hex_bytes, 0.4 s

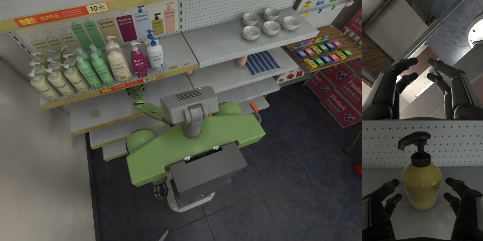R -370 1078 879, -31 38 87, 94 -1 34, 96, tips 18 -56 146, 18 56 147, -18 56 147, -18 -56 147. L -144 1411 97, 21 19 -96, 65 71 28, 20, tips 18 18 146, 18 -18 147, -18 -18 147, -18 18 147. Base. Camera 1863, 0 88 47, 100 0 0

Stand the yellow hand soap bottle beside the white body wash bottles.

8247FE88A7F17FF7FF3C9800800800800800800800800800800800800800800800800800800D8E800800800800800800800800800800800800800800800
